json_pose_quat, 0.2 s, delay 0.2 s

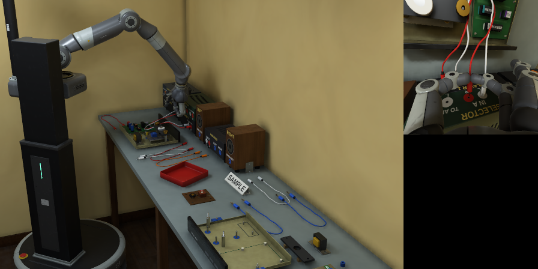R 528 -420 917, 21 22 -95, 66 69 31, 0, tips 0 -13 158, 30 95 176, 0 8 160, -30 95 176. Base. Camera -2004 -1590 1860, 87 35 -36, 37 -93 0
{"arm": {"position": [0.528, -0.420, 0.917], "rotation": [0.058, 0.369, 0.916, 0.146], "gripper": 0.000, "thumb": [0.000, -0.013, 0.158], "index": [0.030, 0.095, 0.176], "middle": [0.000, 0.008, 0.160], "ring": [-0.030, 0.095, 0.176]}, "base": [0.000, 0.000, 0.000]}

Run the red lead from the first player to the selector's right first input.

{"arm": {"position": [0.530, -0.424, 0.916], "rotation": [0.059, 0.374, 0.914, 0.145], "thumb": [0.000, -0.008, 0.155], "middle": [0.000, 0.001, 0.156], "ring": [-0.030, 0.094, 0.177]}}
